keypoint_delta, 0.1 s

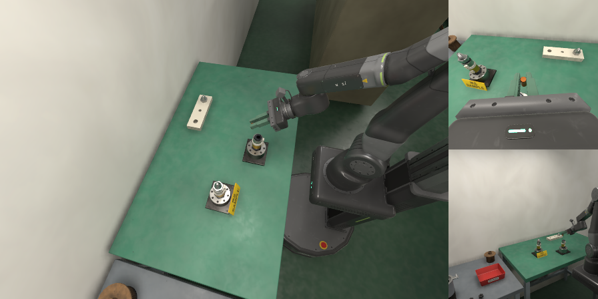R 74 633 455, -85 53 0, -1 0 100, 12. Base. Camera 1683, -5 88 48, 100 6 0

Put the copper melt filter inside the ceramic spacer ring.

R521516481501500512501500487 B500500500
